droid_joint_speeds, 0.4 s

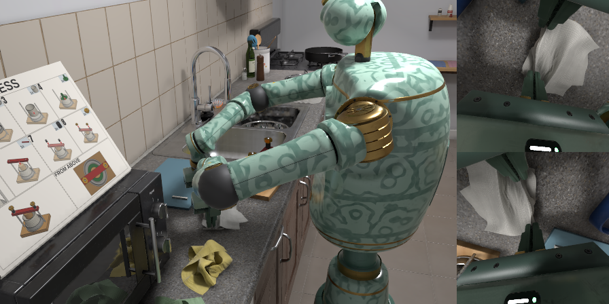R joints 79 12 -96 78 105 -97 -18, 478 -44 41, 2 -6 -100, 90 44 -1, 3. L joints 78 27 -104 100 84 -64 35, 436 40 21, 15 -28 -95, -89 -46 -1, 2. Torso joints 430. Base. Camera 128 1126 726, 20 -90 -39, -98 -21 -4

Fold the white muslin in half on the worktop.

[-0.19, 0.06, 0.24, -0.38, 0.07, 0.23, -0.66, 1.00, 0.12, -0.35, -0.05, -0.47, 0.49, -0.35, -0.07, 1.00, 0.000, 0.000, 0.000, 0.000]
